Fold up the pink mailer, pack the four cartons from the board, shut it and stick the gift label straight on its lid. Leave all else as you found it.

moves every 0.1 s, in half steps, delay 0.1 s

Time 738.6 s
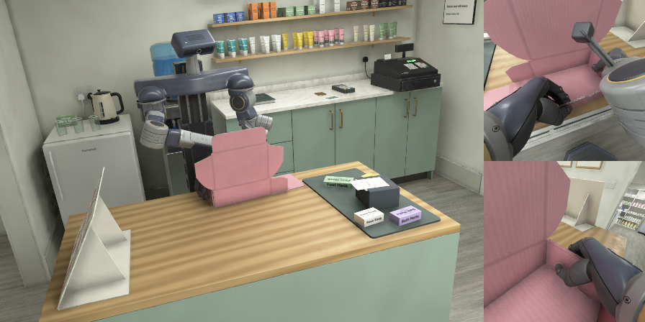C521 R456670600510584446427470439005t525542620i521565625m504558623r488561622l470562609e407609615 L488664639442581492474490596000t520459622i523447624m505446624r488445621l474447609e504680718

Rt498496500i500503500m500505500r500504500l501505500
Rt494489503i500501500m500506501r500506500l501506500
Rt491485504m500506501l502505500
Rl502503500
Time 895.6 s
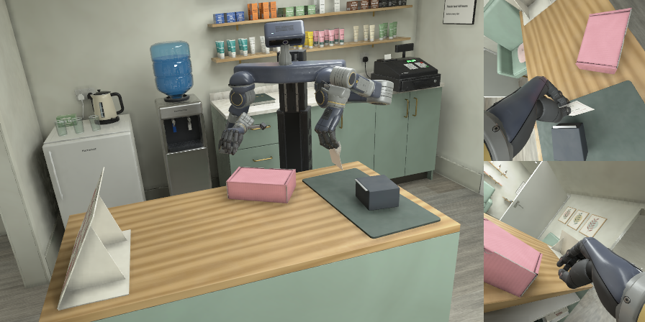C521 R478644650478570433478429433001t513537622i523553627m503551626r487551622l472553609e466673759 L566623590528594519581467548000t514460625i521452625m505447624r487453622l472451609e627591641

Rt501500501 L404498540503470497500e451484483
Rt501501501i499498500 L406498542503470497500e441480482
Rt501502501 L407496540503470497500e437480483
Rt501503500m501499499 L406498542501470499500e428480484
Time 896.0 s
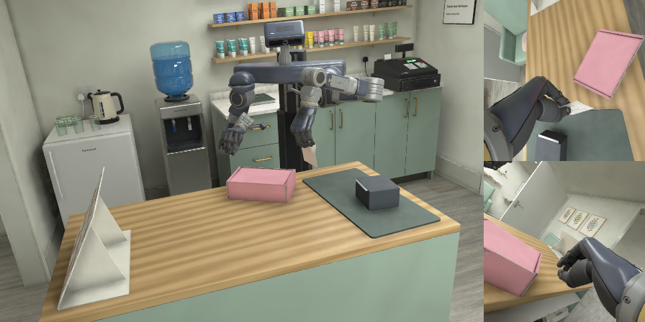C521 R478644650478570433478429433001t514536624i522552626m503551626r487551622l472553609e466673759 L545623599525593527567463565000t514460625i521452625m505447624r487453622l472451609e616587637

Rt501504500 L404498540501470499500t504481493m500506497e424482488
Rt501504500i499499499 L407498540503470497500e419484491
Rt501504501i499499500 L407498540503470497500e415486496
L407500540503470497500e411488500
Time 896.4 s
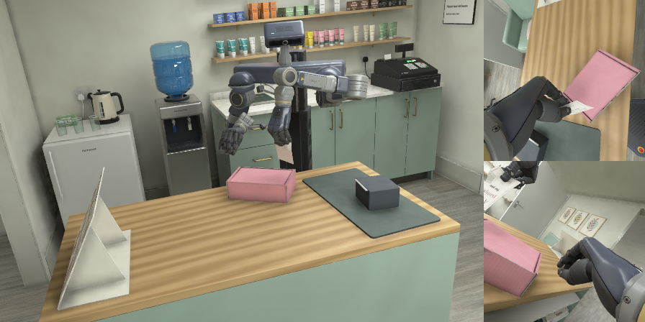C521 R478644650478570433478429433000t515540624i522551626m504550625r487551622l472553609e466674758 L524622607520592534550461577000t515460625i521452625m504448624r487453622l472451609e599583634

Rt502514494i499491496m500496498 L411504539503470497500e412494504
Rt503521490i499487494m500494497 L431526532501478499500e431508502
Rt503524489i498486494 L453548522500486500500e456522498
Rt504524489i498485494m501494497 L478536512500492500500e477518498
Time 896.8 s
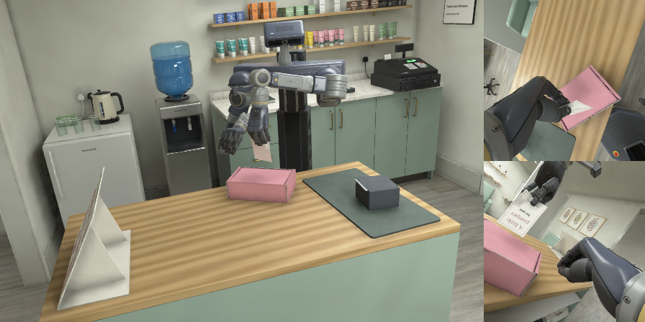C521 R478644650478570433478429433000t515543623i522551625m504549625r487551622l472553609e466673759 L504625615515591539532458585000t515461625i521452625m504448624r487453622l472451609e581582634

Rt502514493i499490496m501497498 L496512504e493506499
Rt502504498i502494498m500499500
Rt501498499i502497499m500501500 Li499506498
hold
